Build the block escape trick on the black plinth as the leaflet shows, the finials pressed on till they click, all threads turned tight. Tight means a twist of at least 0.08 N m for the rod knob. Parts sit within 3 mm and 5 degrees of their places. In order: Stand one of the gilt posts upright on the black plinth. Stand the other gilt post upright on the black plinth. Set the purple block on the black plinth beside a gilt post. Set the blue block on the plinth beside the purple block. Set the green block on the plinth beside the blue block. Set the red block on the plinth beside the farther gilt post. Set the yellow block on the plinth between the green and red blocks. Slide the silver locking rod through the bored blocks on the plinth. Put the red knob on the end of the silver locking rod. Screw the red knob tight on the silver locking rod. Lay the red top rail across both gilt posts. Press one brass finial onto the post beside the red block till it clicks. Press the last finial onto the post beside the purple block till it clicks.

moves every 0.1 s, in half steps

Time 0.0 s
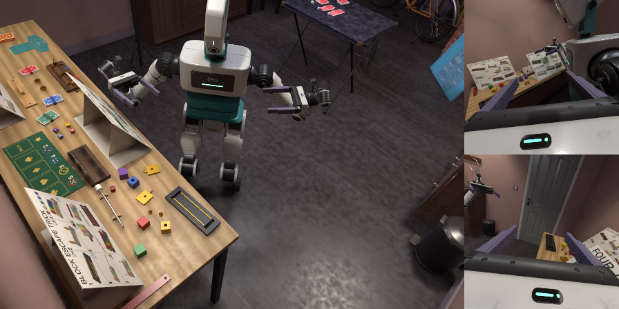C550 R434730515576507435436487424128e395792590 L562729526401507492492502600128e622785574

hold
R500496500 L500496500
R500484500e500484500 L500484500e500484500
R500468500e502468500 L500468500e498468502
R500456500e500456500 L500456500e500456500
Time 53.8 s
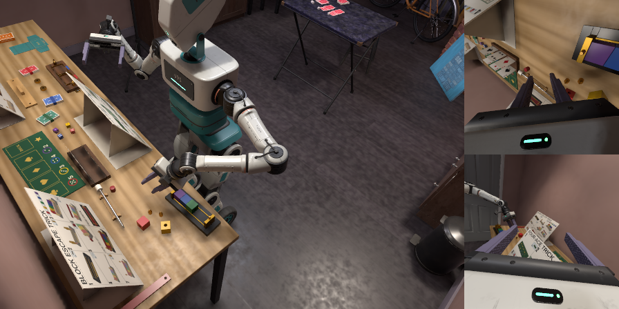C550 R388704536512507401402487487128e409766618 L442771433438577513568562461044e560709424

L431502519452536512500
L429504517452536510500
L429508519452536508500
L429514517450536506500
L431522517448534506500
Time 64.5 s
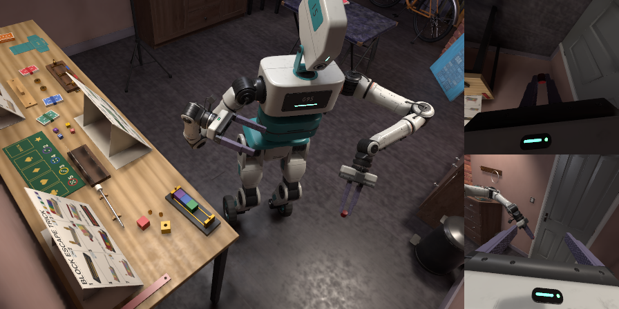C550 R545703438591507459460487409128e486766499 L633763402473571435593500462021e714706484

B548497418
B548497417
B548496418
B548496420
B546497422
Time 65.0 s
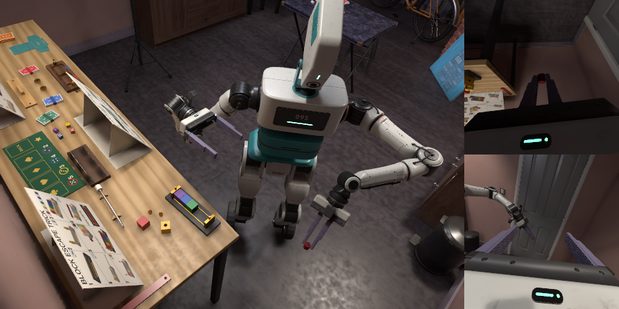C550 R517704430573507432433487427128e481766507 L590763369454571446576500435021e693706422

B545497424
B543497427
L500500500 B541497430
B538498434
B536498439
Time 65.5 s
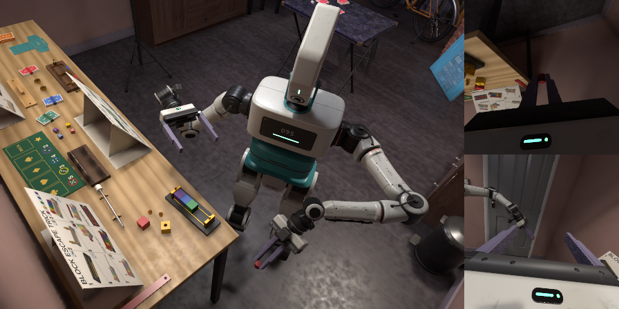C550 R493704431552507415416487448128e479766515 L545763352441571461555500417021e659706375

B533498444
B530499450
B526499456
B522499462
L502500500 B518499468
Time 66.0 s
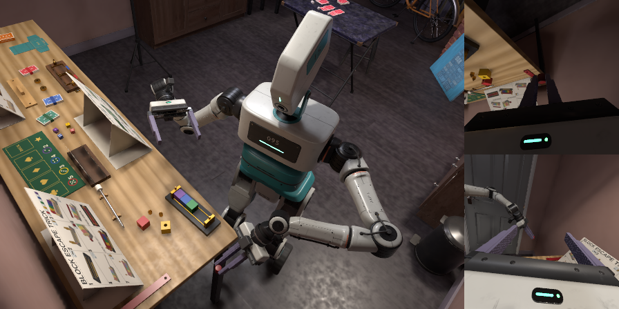C550 R477704436535507407407487464128e479766520 L514763348435571473539500408021e630706349

R500500500 B514500475
B511500482
R502498498 L504498500 B507500490
B502500496
hold
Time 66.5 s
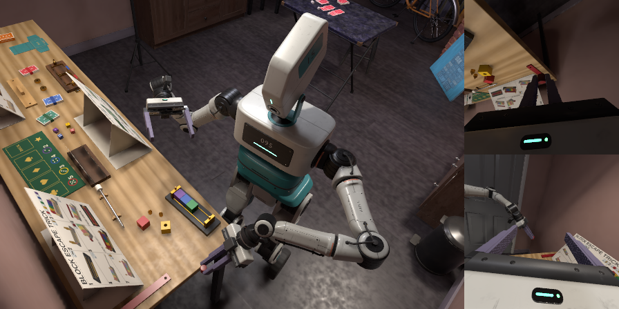C550 R472704438529507405406487470128e479766522 L504764348433571477533500406021e620706342

hold
hold
R498506496502502500460
R491528486510508496460
R479554473522516493460
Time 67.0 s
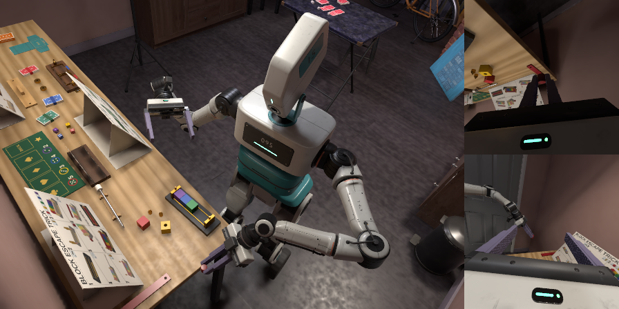C550 R471706436527510404405489472128e480766523 L504763349433571476533500406021e620706343

R469576463530522491500
R466590457534528489460
R464596457536532489460
R464596457534532489500
R464594457532534491500
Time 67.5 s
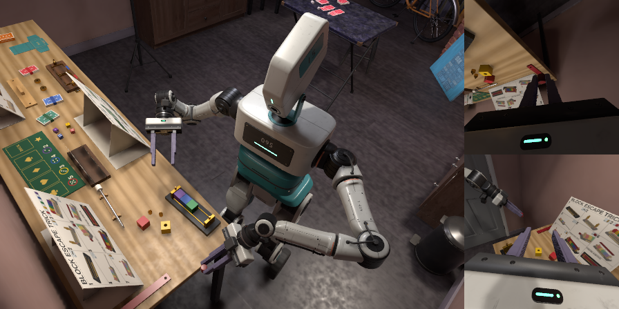C550 R462730425505538408400504496057e480762531 L504763348433571476533500406021e620706343

R463592459532536491500
R461592461532538491500
R461592461530538493500e451474472
R463592461528540493500e454490448
R463592463526542493500e463506429
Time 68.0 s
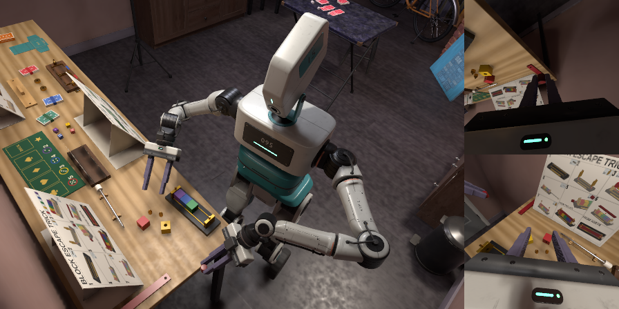C550 R452756413480564426406508533057e468754526 L504763349433571476533500406021e620706343

R461590463526542495500e475522413
R463586463524540497500e492532402
R471572469520534499500
R481554477516526501500
R490528488508514500500
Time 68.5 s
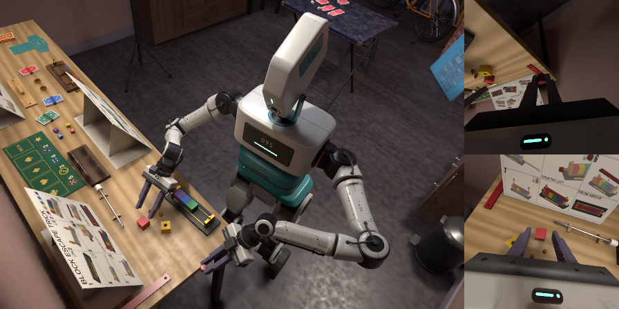C550 R444777405460577451422500563057e466761504 L504763348433571476533500406021e620706343

hold
R500500500
hold
hold
R496516496500502500500
R492532494
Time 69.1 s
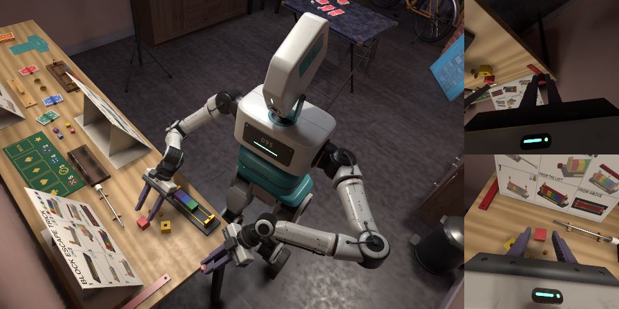C550 R443780404459578452424500565057e467762502 L504763348433571476533500406021e620706343

R492538492
R492532492
R494530492
R496526494
R498516498
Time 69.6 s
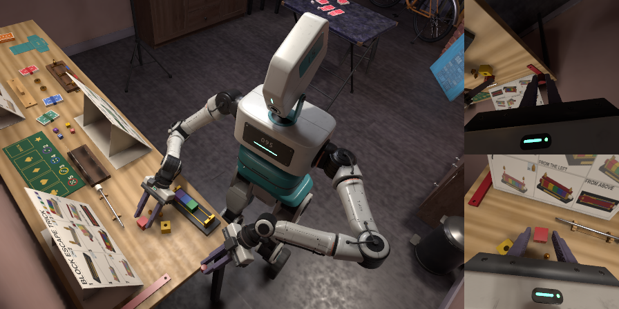C550 R441789402459578452424500565057e469764504 L504763348433571476533500406021e620706343

hold
hold
R498500500
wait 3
R500500500500500500460
R500500500500500500460
R500500500500500500460
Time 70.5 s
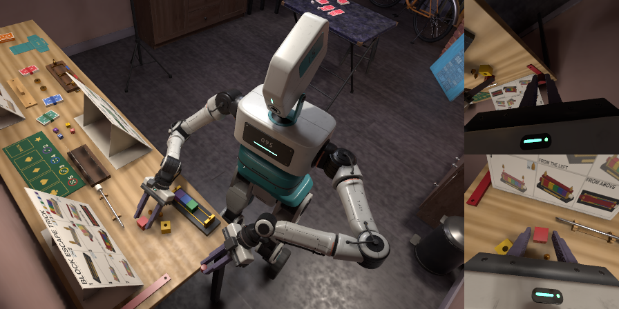C550 R441789401459578452424500565057e469764504 L504763348433571476533500406021e620706343

hold
hold
R500500500500500500464
hold
hold
R502484500
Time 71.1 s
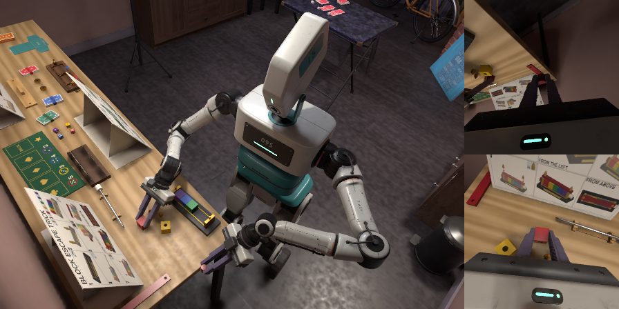C550 R441789402459578452424500565035e469764504 L504763348433571476533500406021e620706343

R502456500
R512434500504492500500
R532424503508478498500
R552426504510462498500
R570438507512448498500
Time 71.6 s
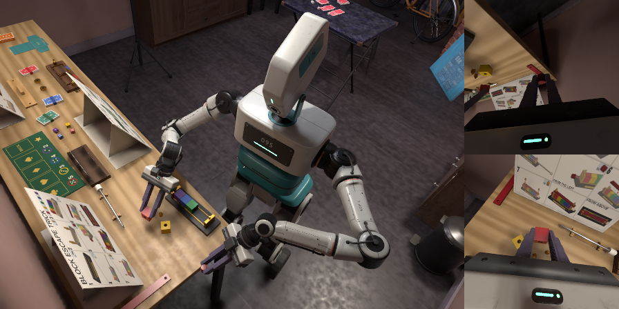C550 R449771402470581449412497548035e463758499 L504763348433571476533500406021e620706343

R582458509512440498500e478476491
R588476509512436498500e488486496
R588490507508436498500
R586496509504436498500
R588502511500436498500
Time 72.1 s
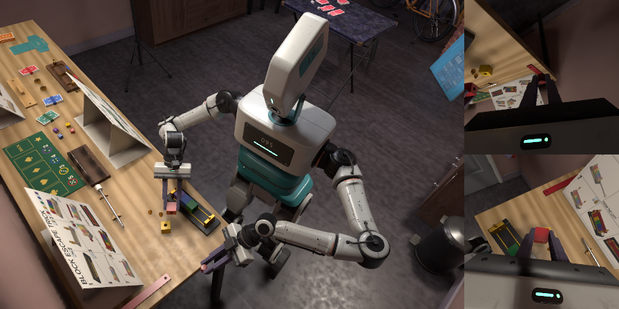C550 R473766405502585447401495489035e459754499 L504763348433571477533500406021e620706343

R588502509496436498500
R586508509492438498500
R586514511490438498500e513518515
R582528513488440498500
R574542511486446497500
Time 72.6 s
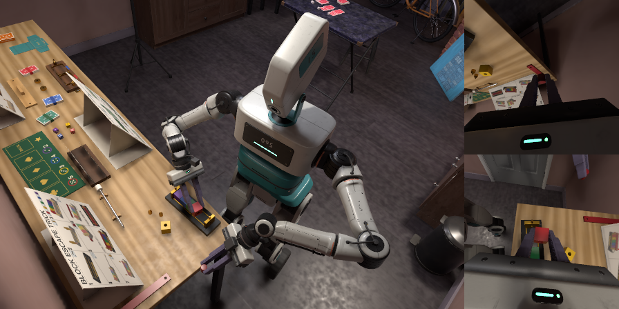C550 R496771408533580450423493436035e461757503 L504763348433571477533500406021e620706343

R556550508488460498500
R530552505492480500500
R512542502496492500500
R504520500
R500504500
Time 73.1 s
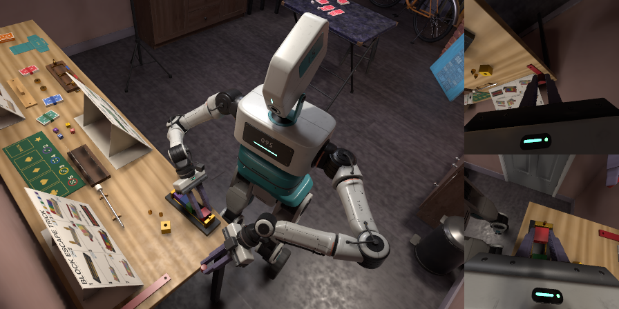C550 R503781409542577452433490426035e466760509 L504763348433571476533500406021e620706343

hold
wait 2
R500502496
R502504494502500502500
R502508494
R504512498
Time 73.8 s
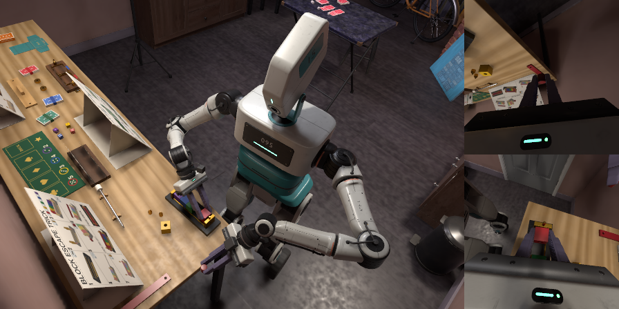C550 R503782408541578452433490426035e466761508 L504763348433571476533500406021e620706343

R504510500
R504504502500500498500
R502502500506500494500
R500502496512500488500
R502504496512500488500
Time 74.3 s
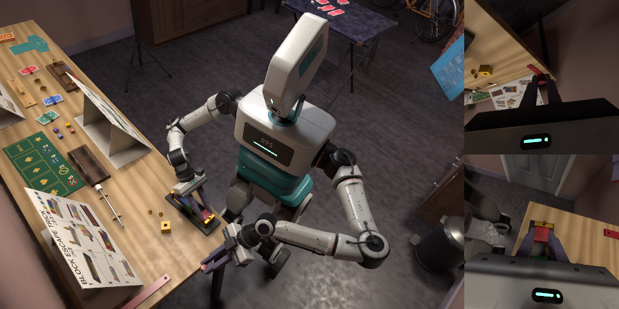C550 R503783407544578456433496426035e466761506 L504763348433571476533500406021e620706343

R502504496
R500506498
hold
R498502500
R498500500
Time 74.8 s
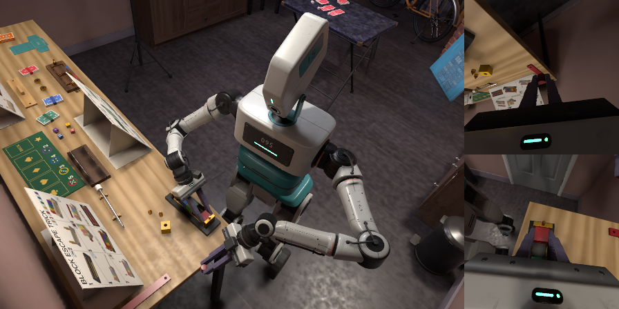C550 R504784407546578458433500426035e466762504 L504763349433571476533500406021e620706343

hold
hold
R500500500500500500512
hold
hold
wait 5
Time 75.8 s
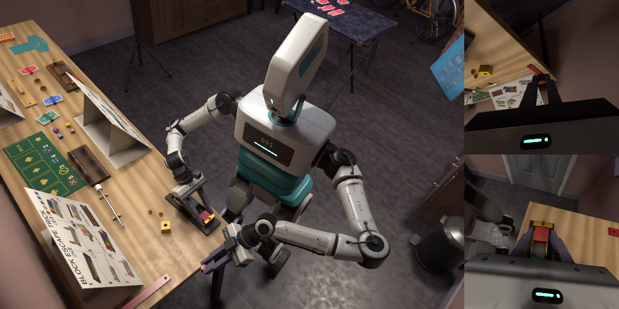C550 R503784407546578458433500426047e466762504 L504763348433571476533500406021e620706343

R494474506500500500509
R486448509500498504500
R476446505499494520500e475478471
R468458499499488536500
R464476493498484548500
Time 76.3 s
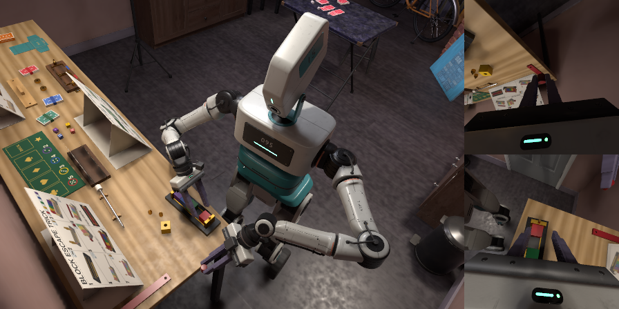C550 R497773408533585459439486422056e461757498 L504763348433571476533500406021e620706343

R464490489500482556500
R462496487502480556500e468454443
R462498487506480556500e462438447
R462500489508480556500e466428443
R464498489512478554500e472424439
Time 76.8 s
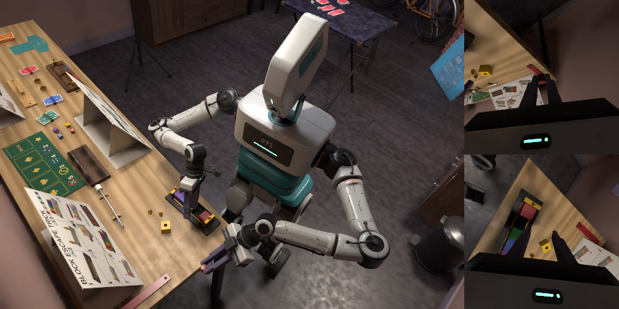C550 R487772404490594466470465411056e452742483 L504763349433571476533500406021e620706343

R462500491516478553500e480420435
R462500489520480553500e489418430
R464504491522480551500e501418426
R464510491526480551500e509422426
R464526493530482549500e523432421
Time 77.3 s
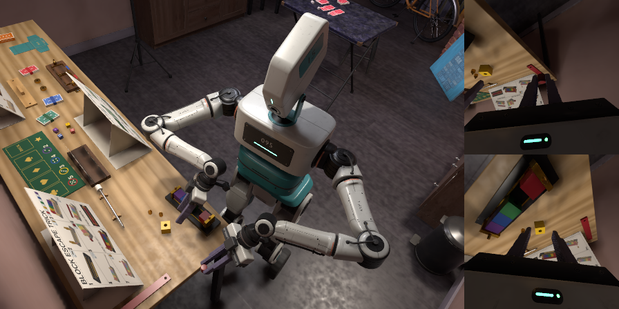C550 R477774401450584480504479402056e450720463 L504763349433571476533500406021e620706343

R466540493530484545500e535448421
R472542493527486539500e537462431
R480538495521490529500e534476445
R490522498511496514500
hold
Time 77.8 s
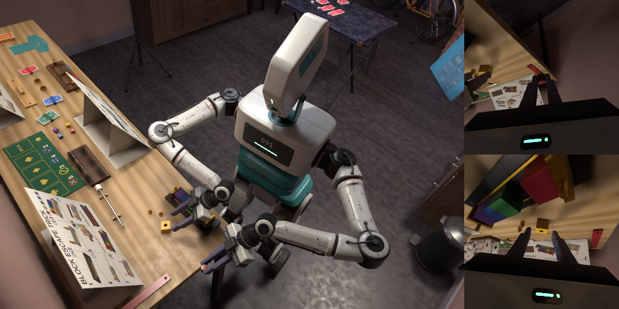C550 R471783400430570489515500401056e459711447 L504763348433571477533500406021e620706343

R500502502
hold
hold
hold
R496516500e500492498
R490532498e502486494
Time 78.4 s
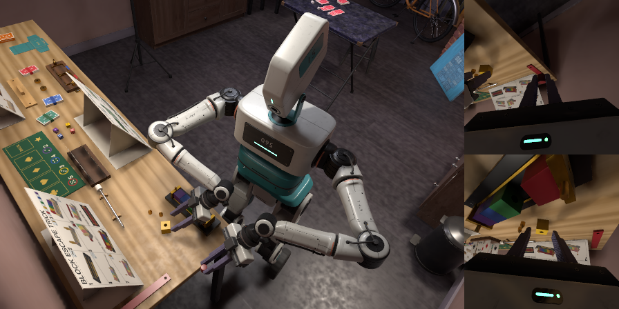C550 R471784400430571489516500401056e459711447 L504763349433571476533500406021e620706343

R488534496
R490532498
R490530500
R490526498
R494516498
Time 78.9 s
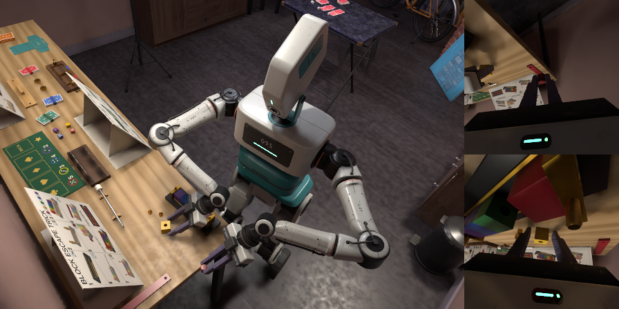C550 R467793399430571489515500401056e460713446 L504763348433571476533500406021e620706343

hold
hold
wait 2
R500500500500498500460
R500500500500498500460
R500500500500500500460
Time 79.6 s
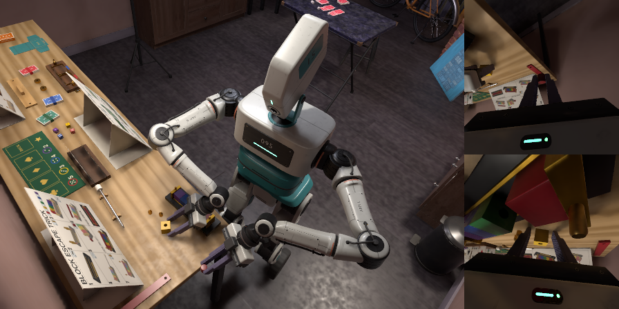C550 R467794399430571488516500401056e459713446 L504763348433571476533500406021e620707343

hold
hold
R500500500500500500460
R500500500500500500490
R500500500500500500490
R500484500500500500490
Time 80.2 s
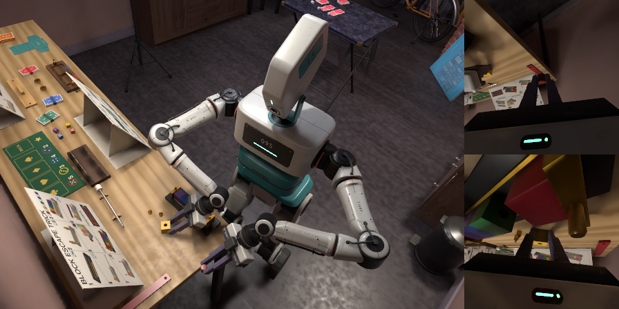C550 R467794399430571489516500401035e459713446 L504763348433571476533500406021e620707343

R500456500
R508442504492504490500
R520446509481510473500
R528460513473514461500
R533474515472516453500
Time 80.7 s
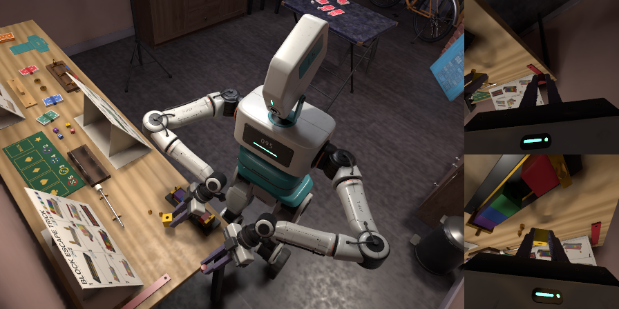C550 R471781401443581483509485401035e452706457 L504763348433571477533500406021e620707343

R537480515472520449500
R539482515474522447500
R539482515478522447500
R537482515480522445500
R537480515484522445500
